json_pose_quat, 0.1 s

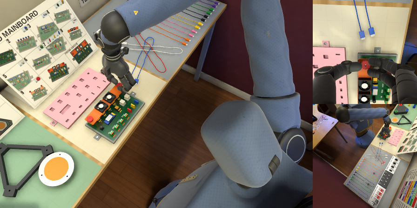R 628 39 808, 0 0 -100, -93 -37 0, 13, tips 0 -19 158, 15 17 160, -15 17 160. Base. Camera 72 258 1618, 41 -31 -85, -57 -82 3
{"arm": {"position": [0.628, 0.039, 0.808], "rotation": [0.003, 0.827, -0.563, 0.000], "gripper": 0.013, "thumb": [0.000, -0.019, 0.158], "index": [0.015, 0.017, 0.160], "middle": [-0.015, 0.017, 0.160]}, "base": [0.000, 0.000, 0.000]}

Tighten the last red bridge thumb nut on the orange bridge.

{"arm": {"position": [0.628, 0.038, 0.808], "rotation": [0.002, 0.697, -0.717, -0.002], "gripper": 0.000, "thumb": [0.000, -0.007, 0.152], "index": [0.015, 0.007, 0.155], "middle": [-0.015, 0.007, 0.155]}}
